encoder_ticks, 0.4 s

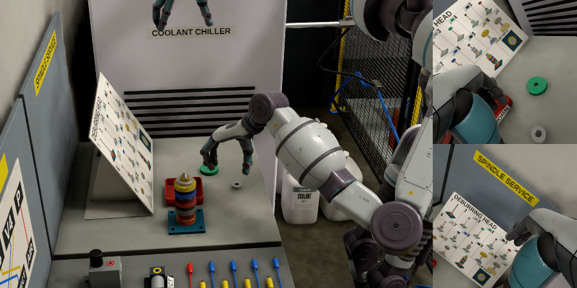R joints -9 138 28 117 94 -45 61, 651 -240 456, 0 0 -100, 100 0 0, 119, tips 21 -14 152, 30 130 154, 6 130 155. L joints 49 31 -49 122 34 -82 26, 574 -9 99, 0 0 -100, -81 58 0, 78, tips 21 -9 153, 30 -107 155, 5 -107 155. Torso joints 537. Camera 960 1407 1033, -21 -84 -51, -97 24 0
1947,3621,2367,3383,3121,1539,2745,119,21,-14,152,30,130,154,6,130,155,2602,2401,1492,3435,2436,1119,2348,78,21,-9,153,30,-107,155,5,-107,155,537

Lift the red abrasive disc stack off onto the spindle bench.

1947,3620,2367,3383,3121,1539,2744,119,21,-14,152,30,130,154,6,130,155,2673,2419,1556,3377,2524,1097,2313,78,21,-9,153,30,-107,155,5,-107,155,537
